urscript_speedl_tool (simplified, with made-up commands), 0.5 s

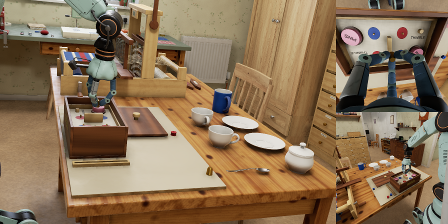R -184 384 1183, -11 99 12, 20 -9 97, 12, tips 0 -13 145, 12 7 145, -13 7 146. Base. Camera 524, 4 31 95, 99 -12 0

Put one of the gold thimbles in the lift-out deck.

speedl(in_tool([0.142, 0.102, 0.073, 0.06, 0.01, -0.27]), a=5)
rq_move(255)
set_thumb([0.000, 0.000, 0.000])
set_index([0.000, 0.000, 0.000])
set_middle([0.001, 0.001, -0.002])
set_base([0.000, 0.000, 0.000])
